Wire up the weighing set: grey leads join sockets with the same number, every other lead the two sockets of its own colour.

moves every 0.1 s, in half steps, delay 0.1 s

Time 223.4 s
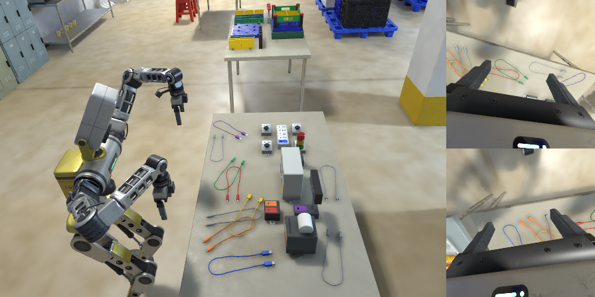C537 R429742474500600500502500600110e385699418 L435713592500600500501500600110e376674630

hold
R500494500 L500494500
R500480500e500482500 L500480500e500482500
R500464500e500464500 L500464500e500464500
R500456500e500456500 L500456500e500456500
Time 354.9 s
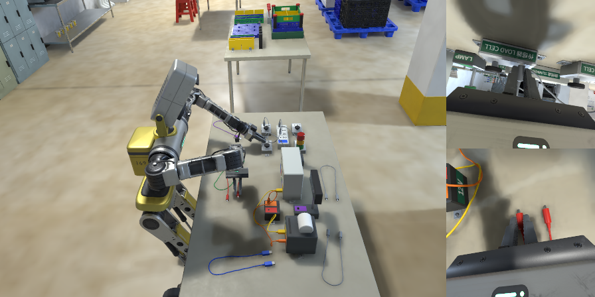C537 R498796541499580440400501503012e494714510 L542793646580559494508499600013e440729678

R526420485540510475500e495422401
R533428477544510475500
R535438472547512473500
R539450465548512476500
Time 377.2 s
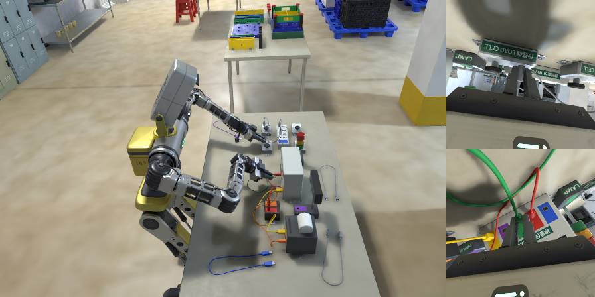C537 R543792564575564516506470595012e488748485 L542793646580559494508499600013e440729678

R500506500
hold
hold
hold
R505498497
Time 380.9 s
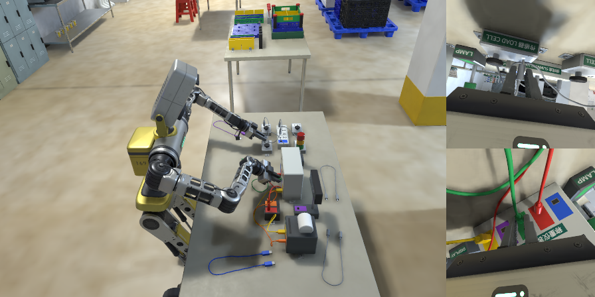C537 R553793561574565516507469595023e489747485 L543789646580559494508499600023e440727678

L500504500500500500500
hold
R494494498 L493496502501500498500
R491488497499500502500 L489492503e486490504
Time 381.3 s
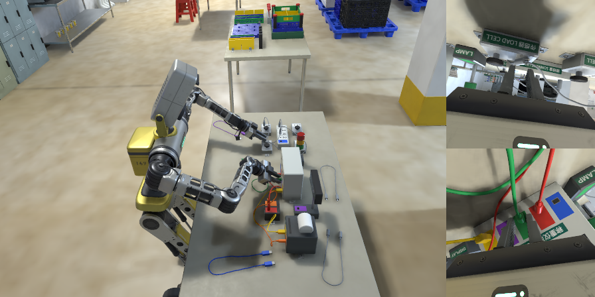C537 R552793561574565516507469595023e489747484 L543789646580559494508499600023e440727678

R489484496 L488488498499502496500e482498503
R489484496499500502500 L486490497e476506503
R487482494499498504500 L487486502499500496500e477508501
R486478491 L481482506e470506501
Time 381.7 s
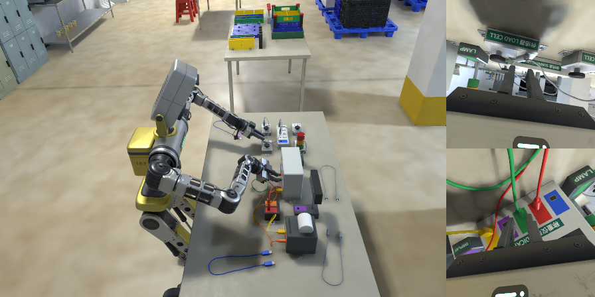C537 R550790560573566516508469595023e489746483 L541787646582557493509499600023e437726679

R485474489 L479476506500498500500e464508501
R485472487 L477476505499498502500e460514499
R485470489e503482484 L480474504e459520497
R483470488499502502500e503480484 L478476503499500502500e461520496
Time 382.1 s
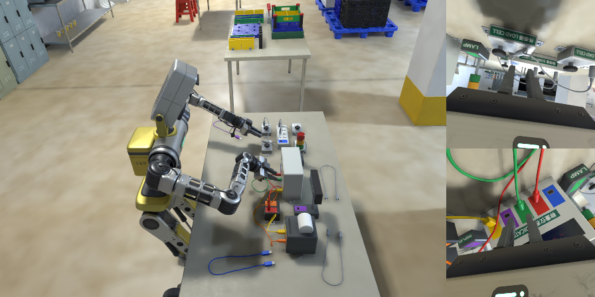C537 R547785558572567516507470595023e489743479 L536783647582557494508500600023e429728679

R481462481499502502511 L475468506496498505508e456522494
R473442461498502506500 L460448512489494513500e449524489
R467422441497502508500 L448426516484492522500e448534485
R463416429497500509500 L444418515482492528500e469536485
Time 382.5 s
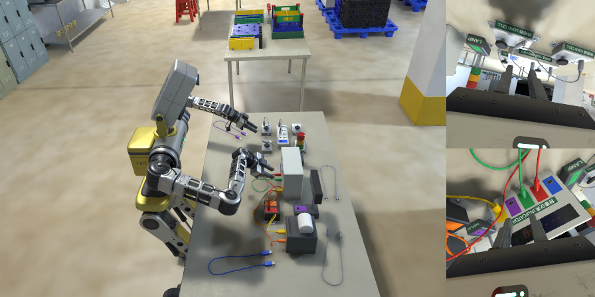C537 R542773551571569515509471595034e490738474 L529773649578562493504506600031e419733677

R465422421496500511500 L448418516482490530500
R466430413496502513500 L450418517483488532500
R466438406496502513500 L450418517484488530500
R466446400496502513500e454460422 L453424516487488525500
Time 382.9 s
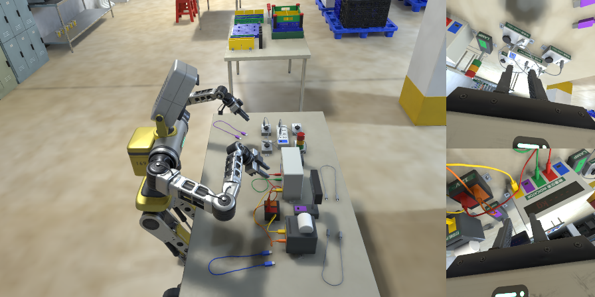C537 R534757534565575512512474596034e486729459 L517755653563577489494518598031e416737676

R465454396494502513500e445462418 L461436515491490520500
R462464393494504513500e437468424 L473452512494494513500
R461472390495504515500 L485470508497496508500
R461474388495502515500 L494486504
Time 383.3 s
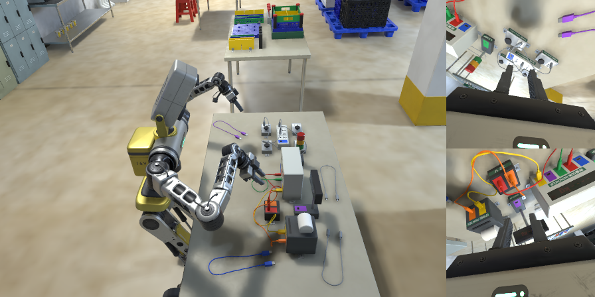C537 R526748511558581508516479596034e474721442 L509743655554583487486523596031e419734677

R461482388495502515500 L499496502
R461486388495502515500
R461490388495502515500 L500500500
R462492386494502513500
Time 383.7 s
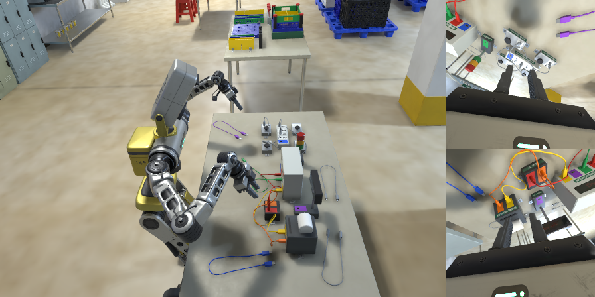C537 R517744487549587505519484597034e456718428 L509742656553584488486523596031e420733677

R462496386494502513500
R460500386496502513500
R459504387496504511500
R461506388494502511500
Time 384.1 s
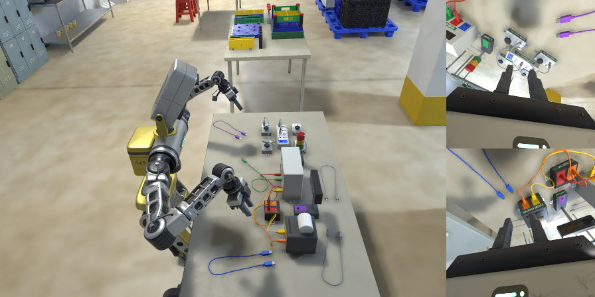C537 R509743463541591501521489597034e435717421 L509742656553584488486523596031e420733677

R464508391494502511500
R467512403497502509500
R470512418498502506500
R480510441499500504500e466500501
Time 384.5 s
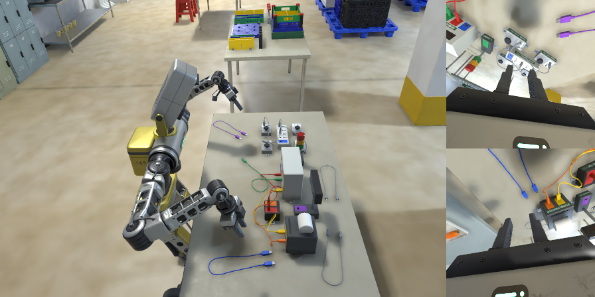C537 R502745443535594499523493597034e418715420 L509742656553584488486523596031e420733677

R487508462e483504501
R495504484497500501500
R499500496
R500500500
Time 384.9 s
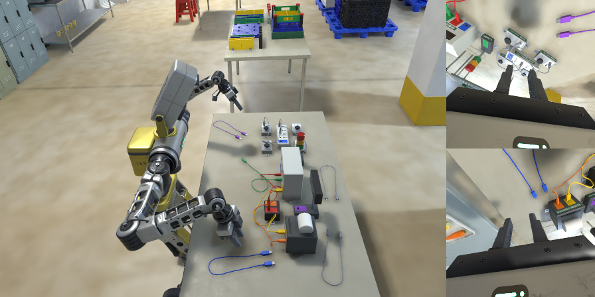C537 R499747434533594498523494597034e413715420 L509742656553584488486523596031e420734677

hold
hold
L501500496497500501500
L505500491494500500500
L508500484488498498500
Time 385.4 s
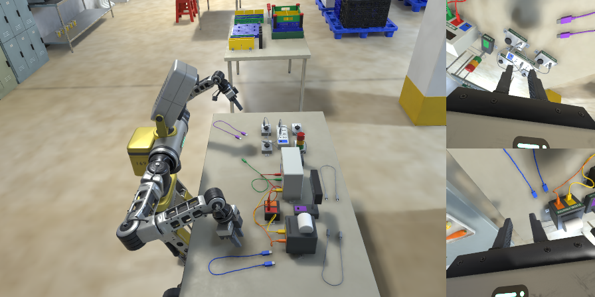C537 R499747434533594497523495597034e413715420 L509742655553584487485524596031e420734677

L511500474482498496500
L514500465477498494500
L516498457470498494500
L518494451466496495500
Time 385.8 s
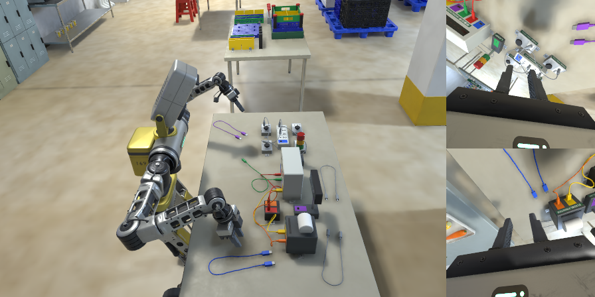C537 R499747434533594497523495597034e413715420 L512742649556580476485538591031e421734677

L520490446459496497500
L523486438453494497500
L522480434446492499500
L523474432439492501500e510518495
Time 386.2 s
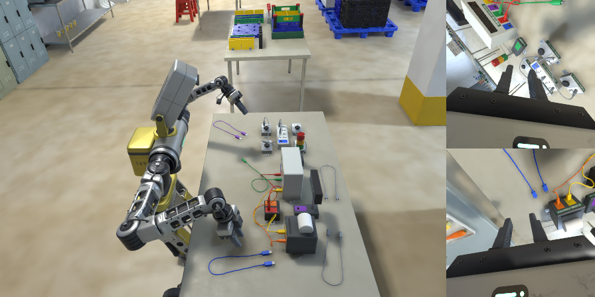C537 R499747434533594497523495597034e413715420 L516739636559567455483565574031e422736677

L524466434433490505500e510522495
L525458437428488508500
L525452443422486512500
L527446450417486517500
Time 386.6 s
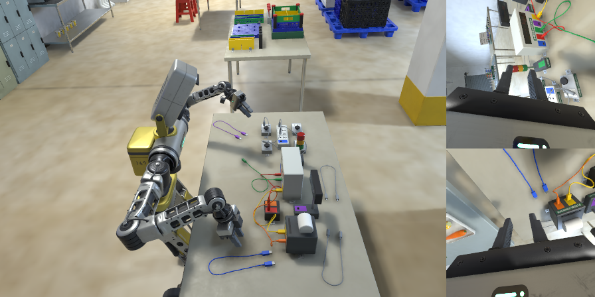C537 R499747434533594497523495597034e413714420 L521733624561544434476590538031e424739676

L532444462410486523500
L535444476406486528500
L541448490402484535500
L547458505400484541500
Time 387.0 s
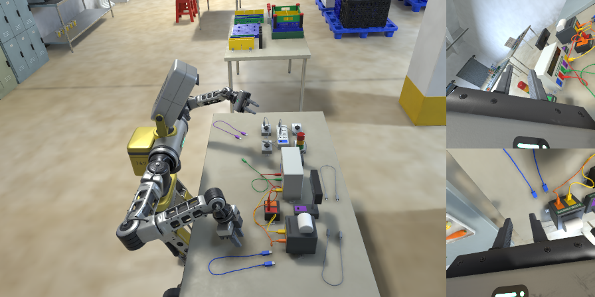C537 R499747434533594497523495597034e413714420 L528721615565507424460587473031e427742675

L555472518396482546500
L560492528394482551500
L563516533394484558500
L563540527394486564500
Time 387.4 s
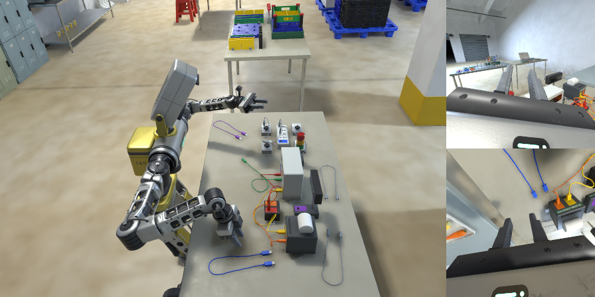C537 R499747434533594497523495597034e413714420 L541716619579476444446515417031e431747674

L554558503399492568500
L535568470410502567500
L516568444420510564500
L501566435428512565500e532474506
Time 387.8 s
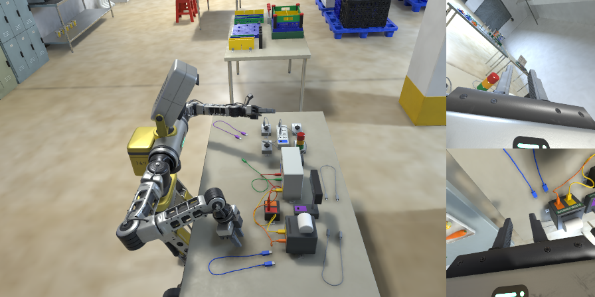C537 R499747434533594497523495597034e413714420 L551728617591486461462434435031e437748673

L493566439432508566500e530464510
L489564450432500566500e531464508
L491554470434488565500e529464508
L494540492442480561500e525462506
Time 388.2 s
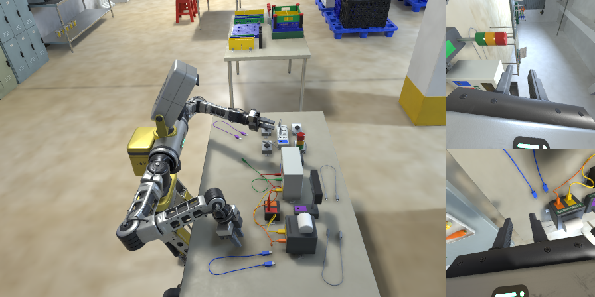C537 R499747434533594497523495597034e413715420 L549742605591510460502402480031e444742674

L497528509453474554500e523458506
L497522520461470546500e519462506
L492520529468468544500e513468504
L485520533471468543500e509466503
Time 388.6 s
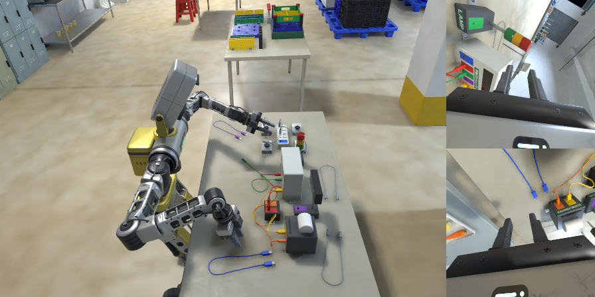C537 R499747434533594497523495597034e413714420 L549748608590533472539410518031e449734675

L479520533473466542500e507466504
L472522535476464540500e503468505
L465522537479462539500e501470504
L460522537481462538500e499474504
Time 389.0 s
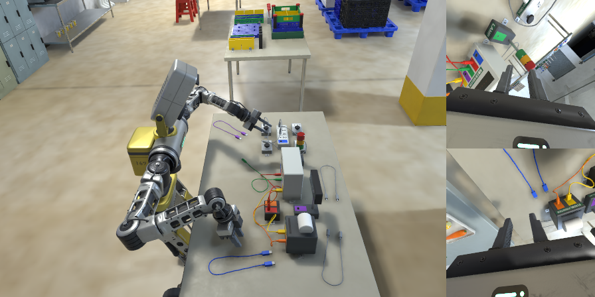C537 R499747434533594497523495597034e413714420 L544752614583553485554428544031e450727676

L454520535482464536500e494474504
L451518534484464535500e495478503
L447514533487464534500e492484504
L446514530487466532500e492482506
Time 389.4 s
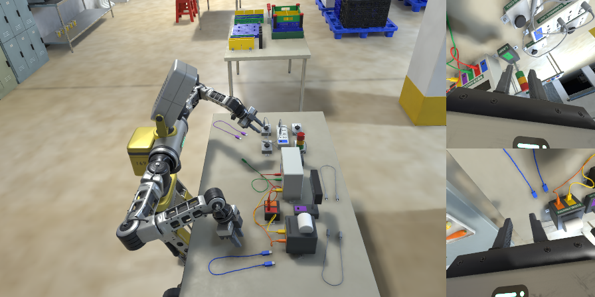C537 R499747434533594497523495597034e413714420 L533756623566575499554453570031e449722677

L447512527488468530500e491484503
L446508524491470528500e490490505
L446508522494470525500e492492504
L448506518494472523500e493492502
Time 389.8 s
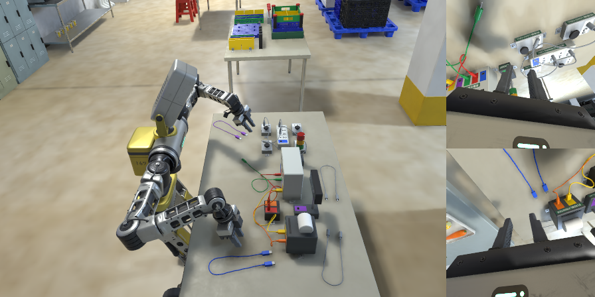C537 R499747434533594497523495597034e413714420 L521759629548587506543470585031e446718678

L451504515495476522500e491492501
L456502513496480520500e491494501
L460500512496482518500e493496502
L463500509497484516500e494498500
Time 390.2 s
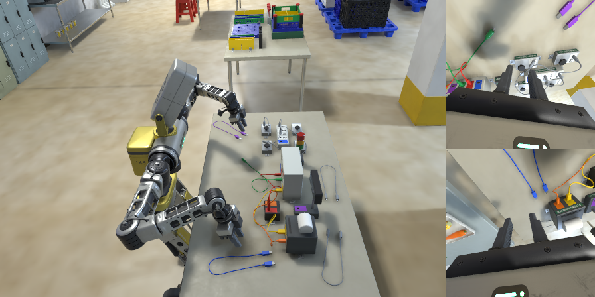C537 R499747434533594497523495597034e413714420 L511759632533594510532479593031e444717678

L468500506497486514500e496498501
L473498506498488512500e496498501
L479498506499490510500e496498501
L484500503500494506500
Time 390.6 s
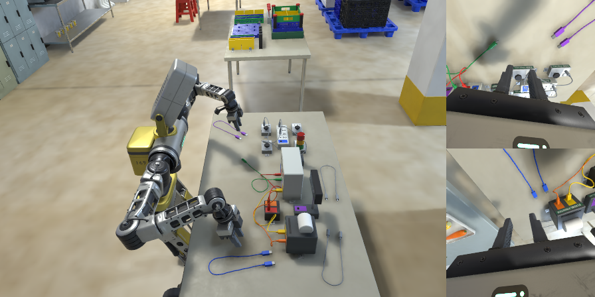C537 R499747434533594497523495597034e413714420 L505759633522597511524484596031e443716679

L489500501501496504500
hold
L500500500
hold
hold
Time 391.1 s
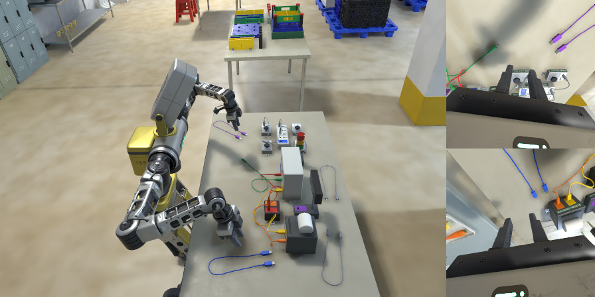C537 R499747434533594497523495597034e413714420 L503759634520597511522484596031e442716679

L516504503501500504492
L536510506501502509500
L558516509505506516500
L575520510507510523500
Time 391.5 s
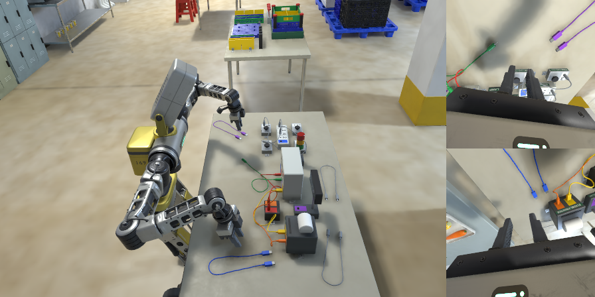C537 R499747434533594497523495597034e413714420 L508760635515598512523485596023e447717678

L585520511509514530500
L587520512510516535500
L583522511509516537500e604506435
L580522512507516536500e597484429
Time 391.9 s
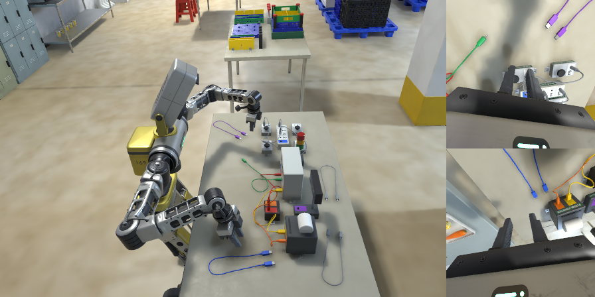C537 R499747434533594497523495597034e413714420 L526765637493598517537486592023e468723669

L578516513506514534500e586472425
L572514511503512528500e580474419
L564516511503510524500e571486414
L556518510502510520500
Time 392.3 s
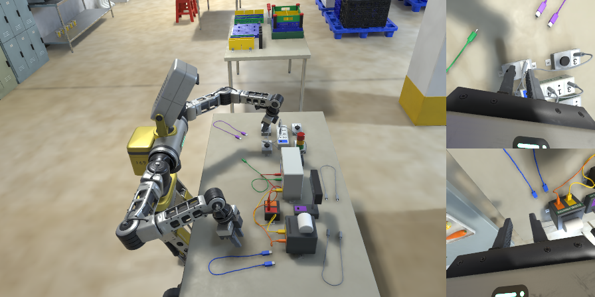C537 R499747433533594497523495597034e413714420 L541769639471593522548494588023e487719653

L543526510501508515500
L528536509503506511500
L511538510501504509500
L501532509
